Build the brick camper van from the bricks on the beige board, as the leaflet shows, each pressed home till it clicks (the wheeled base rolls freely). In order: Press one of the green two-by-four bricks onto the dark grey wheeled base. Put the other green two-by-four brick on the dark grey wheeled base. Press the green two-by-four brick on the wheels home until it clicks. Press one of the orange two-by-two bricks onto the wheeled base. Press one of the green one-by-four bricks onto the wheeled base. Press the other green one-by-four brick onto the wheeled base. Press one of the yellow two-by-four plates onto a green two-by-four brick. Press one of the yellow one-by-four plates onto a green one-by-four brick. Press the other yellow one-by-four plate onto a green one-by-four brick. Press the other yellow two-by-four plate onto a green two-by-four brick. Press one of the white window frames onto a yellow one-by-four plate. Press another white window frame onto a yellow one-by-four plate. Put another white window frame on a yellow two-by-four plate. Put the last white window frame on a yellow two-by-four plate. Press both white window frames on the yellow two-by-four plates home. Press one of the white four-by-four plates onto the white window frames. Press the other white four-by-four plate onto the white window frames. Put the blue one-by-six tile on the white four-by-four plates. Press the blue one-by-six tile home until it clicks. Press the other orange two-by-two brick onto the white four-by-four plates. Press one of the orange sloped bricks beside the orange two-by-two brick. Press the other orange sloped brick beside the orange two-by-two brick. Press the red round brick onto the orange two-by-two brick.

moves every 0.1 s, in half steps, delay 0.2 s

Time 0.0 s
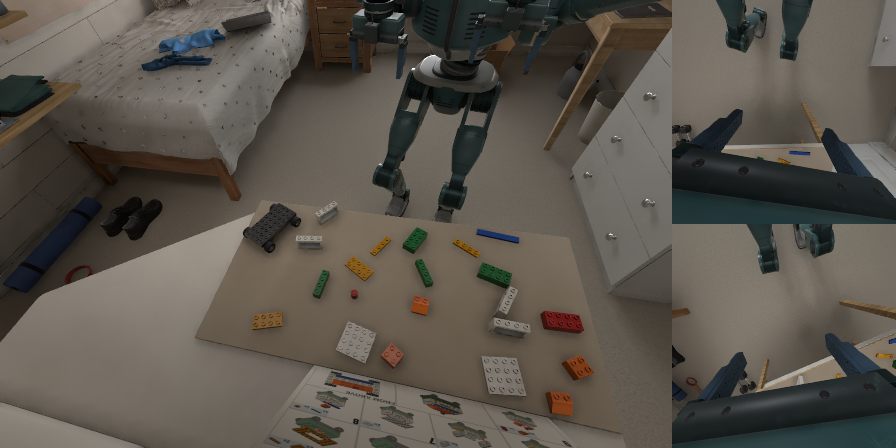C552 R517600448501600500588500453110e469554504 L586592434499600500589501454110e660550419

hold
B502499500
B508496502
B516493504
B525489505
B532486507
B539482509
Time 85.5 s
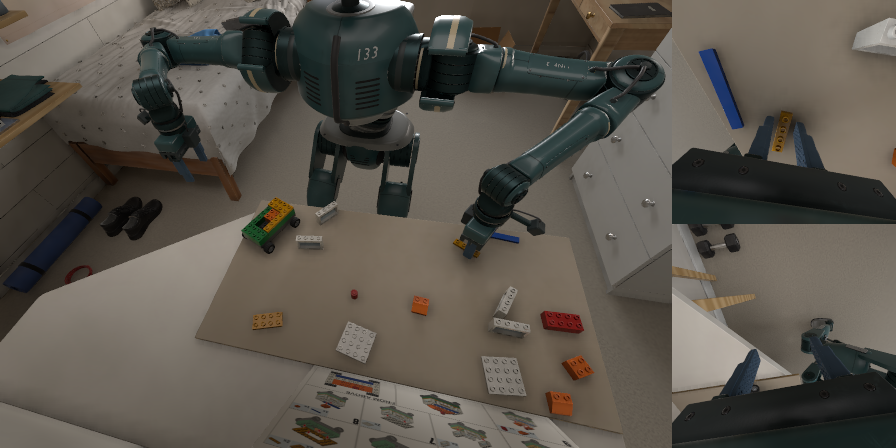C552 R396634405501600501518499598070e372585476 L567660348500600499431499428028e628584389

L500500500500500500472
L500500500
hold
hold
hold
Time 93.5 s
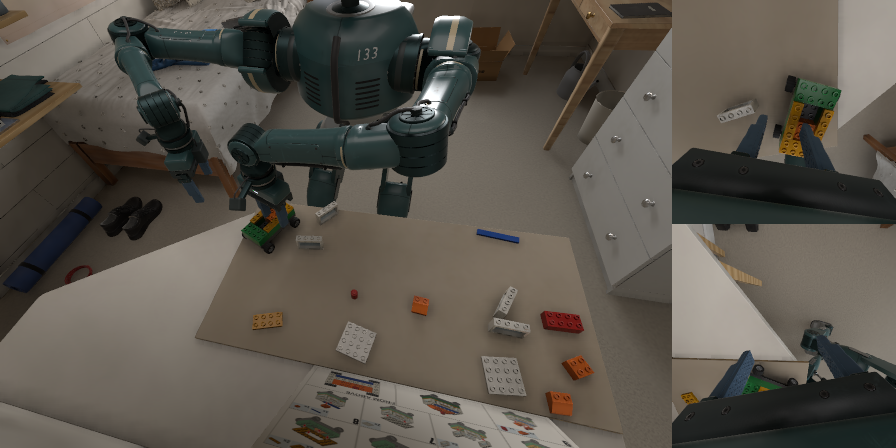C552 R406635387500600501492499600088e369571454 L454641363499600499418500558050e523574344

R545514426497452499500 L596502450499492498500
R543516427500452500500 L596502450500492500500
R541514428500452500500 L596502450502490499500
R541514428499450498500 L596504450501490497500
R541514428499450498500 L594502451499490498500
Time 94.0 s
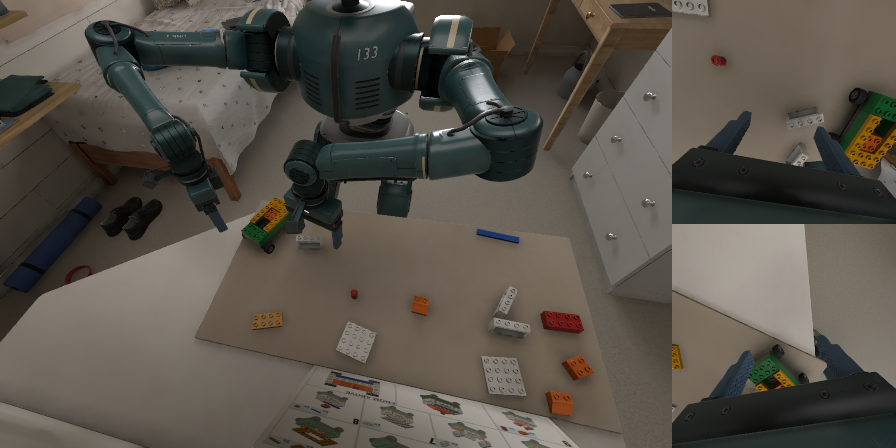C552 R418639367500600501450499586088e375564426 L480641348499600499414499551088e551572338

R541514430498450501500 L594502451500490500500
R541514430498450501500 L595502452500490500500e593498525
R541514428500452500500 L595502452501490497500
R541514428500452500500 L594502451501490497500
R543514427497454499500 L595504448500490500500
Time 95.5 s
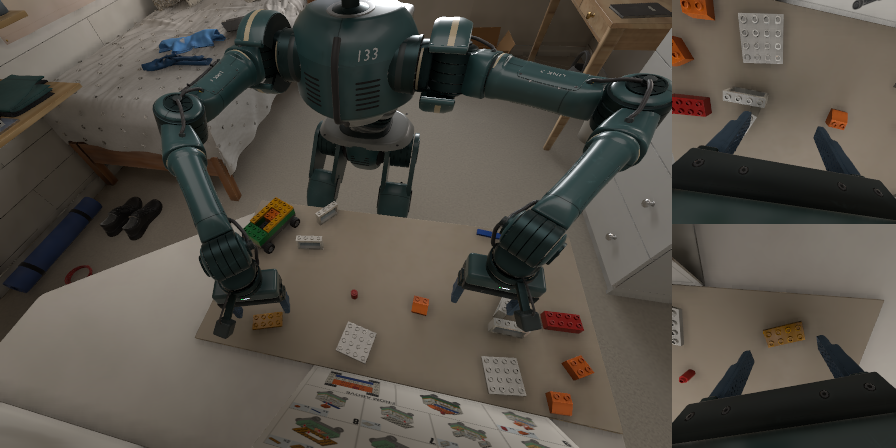C552 R448652312500600501400500493088e419580379 L559643307499600499404499527088e610577361

L541512479500498500500
L523512487
L510510494
L502506496
hold
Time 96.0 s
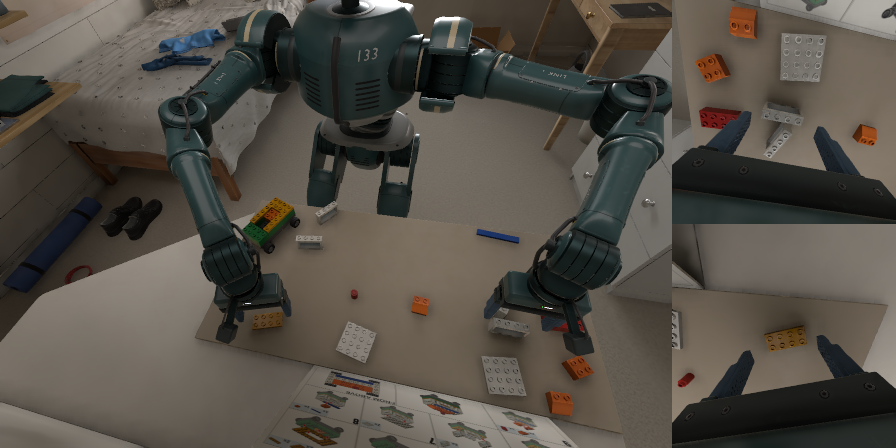C552 R449653311500600501400500492088e421582378 L571646301500600500403500525088e612579363

hold
hold
R497514499
R496528500500498500500
R497534502 L500500500
R498530501498500501488
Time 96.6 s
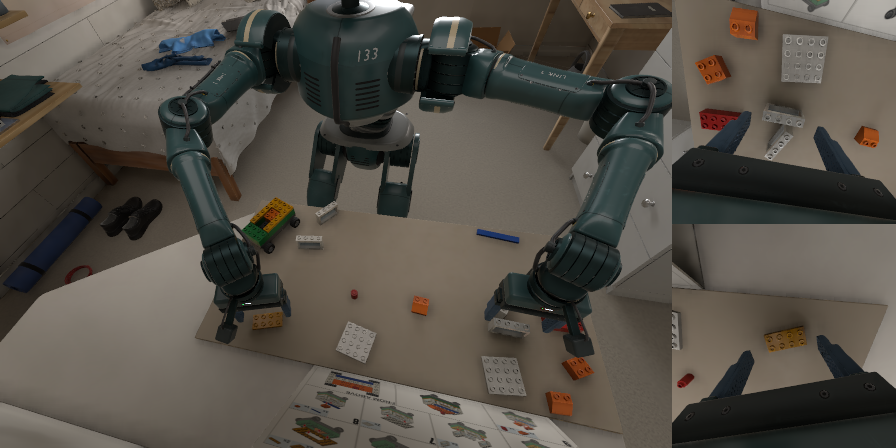C552 R448654311500600501400500492088e421582378 L572646300500600499403500525088e612579363

R500522500
R500514500500500500500
hold
hold
R502500499500500500460
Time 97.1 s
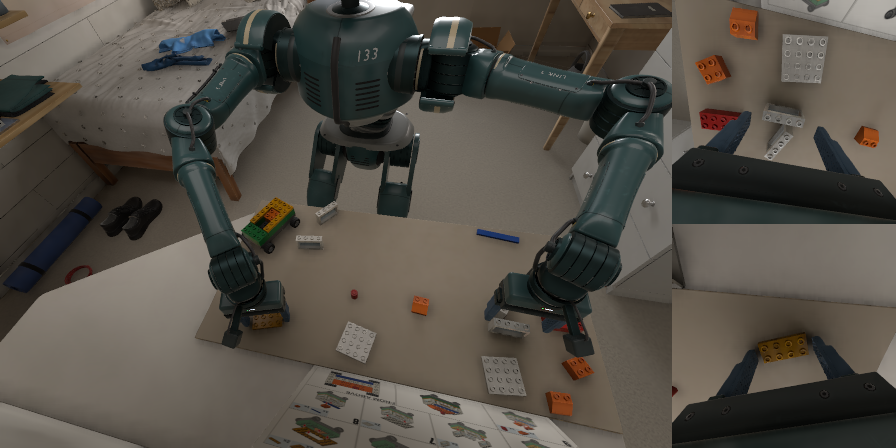C552 R448661311500600501400500492076e421586378 L572646300500600499403500525088e612579363

R500500500500500500460
R500500500500500500460
R499500498500500500490
R500500500500500500490
R500500500500500500490
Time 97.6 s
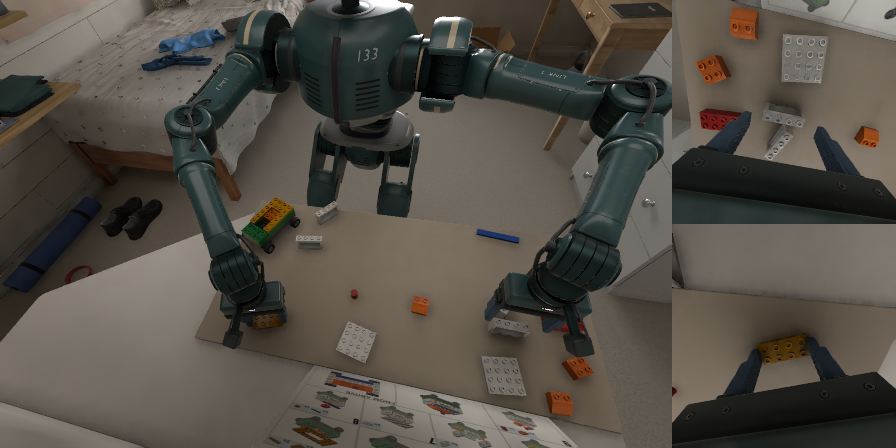C552 R448662311500600501400500491063e421586378 L572646300500600499403500525088e612579363

hold
R500500500
hold
hold
hold
R499488503
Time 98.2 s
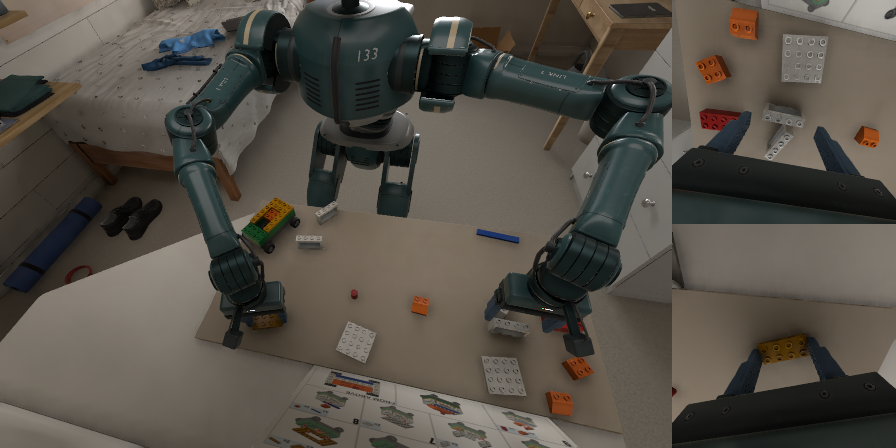C552 R448662311500600501400500491063e421586378 L572646300500600499403500525088e612579363

R499474505500502500500e489476504
R497462518500506500500e474464510
R492456535500510500500e455458519
R485456555500518500500
R481464571502526499500
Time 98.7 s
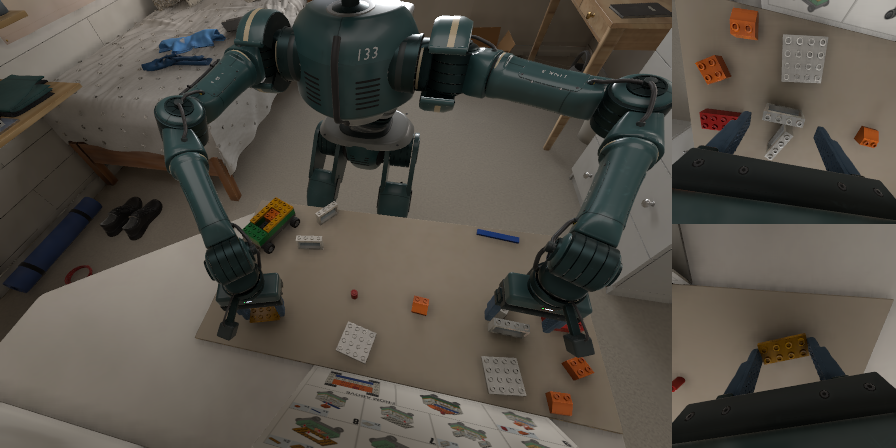C552 R447655314499600500400499495063e418582379 L572646300500600499403500525088e612578363

R480472578502532499500
R480478578502538499500
R480482578503540501500
R479486579503540501500
R479488579502540499500
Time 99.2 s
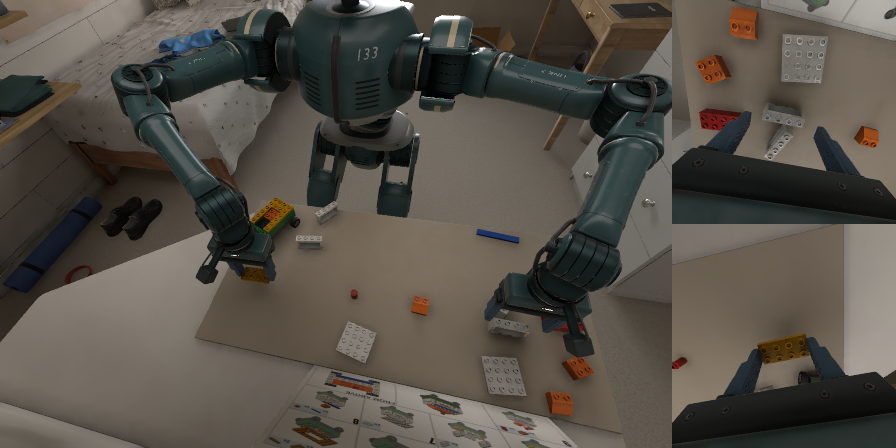C552 R443647334500600500403500523063e401571389 L572646300500600499403500525088e612579363

R480486578502538499500
R482488573503532501500e464476546
R483494567503526501500
R487500554500520500500
R488504539500512500500
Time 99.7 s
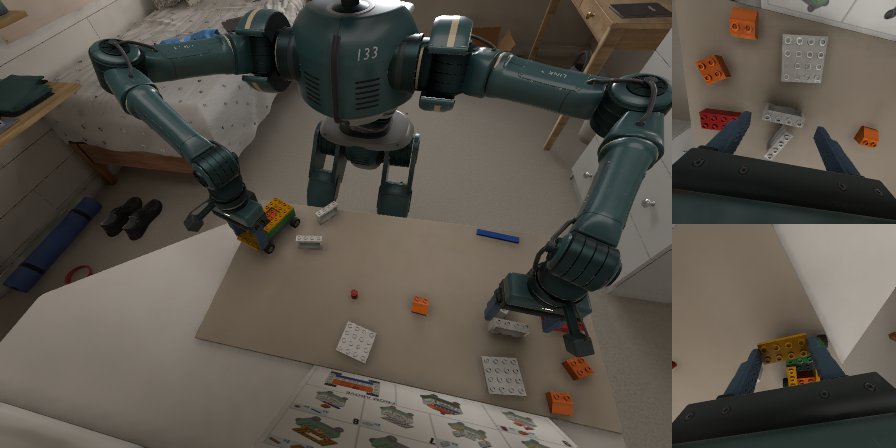C552 R438643355500600501416500554063e388564403 L572646300500600499403500525088e612578363

R492506523503506501500
R497508511
hold
hold
hold
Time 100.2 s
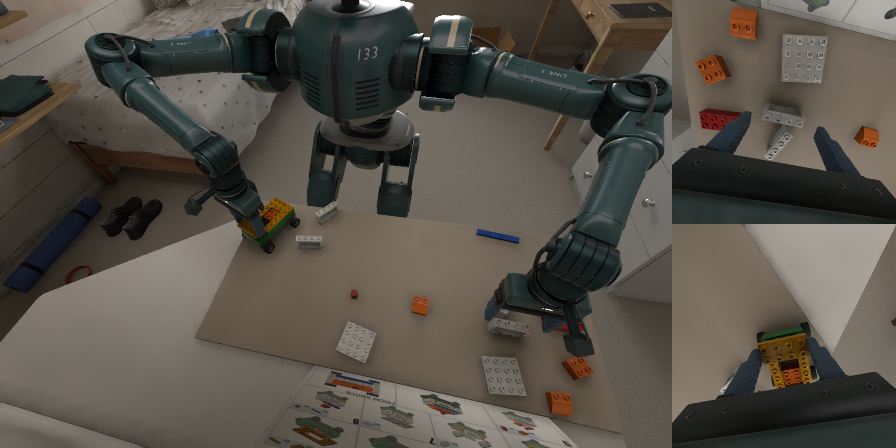C552 R436644363500600502421499561063e384564409 L572646300500600499403500525088e612578363

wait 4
R501510502497502499500
R503518501
R501514502
R501508502
hold
